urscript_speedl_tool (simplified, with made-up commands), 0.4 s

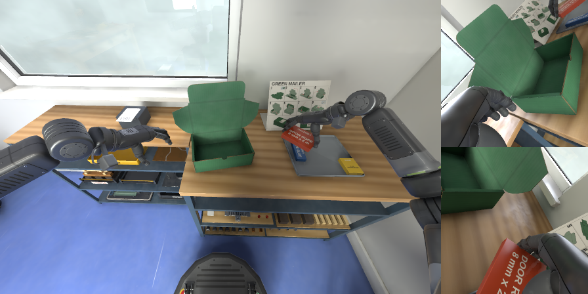R 320 414 435, 0 100 0, -68 0 73, 96, tips 15 -19 119, 22 112 121, 4 111 122, -12 111 120, -28 103 103. L -215 382 331, 16 97 20, -62 26 -74, 83, tips 15 3 124, 21 -95 125, 4 -96 125, -13 -97 122, -27 -97 106. Base. Head 0 42. Camera 520, 0 74 68, 100 0 0

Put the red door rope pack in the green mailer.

right: speedl(in_tool([0.120, 0.120, -0.030, -0.01, 0.01, -0.70]), a=5)
right: rq_move(1)
right: set_thumb([0.000, 0.000, 0.000])
right: set_index([0.000, 0.000, 0.000])
right: set_middle([0.000, 0.000, 0.000])
right: set_ring([0.000, 0.000, 0.000])
right: set_little([0.000, 0.000, 0.000])
left: speedl(in_tool([-0.001, 0.001, 0.000, 0.00, 0.00, 0.00]), a=5)
left: rq_move(34)
left: set_thumb([0.000, 0.000, 0.000])
left: set_index([0.000, 0.000, 0.000])
left: set_middle([0.000, 0.000, 0.000])
left: set_ring([0.000, 0.000, 0.000])
left: set_little([0.000, 0.000, 0.000])
set_base([0.000, 0.000, 0.000])
set_head([0.00, 0.00])
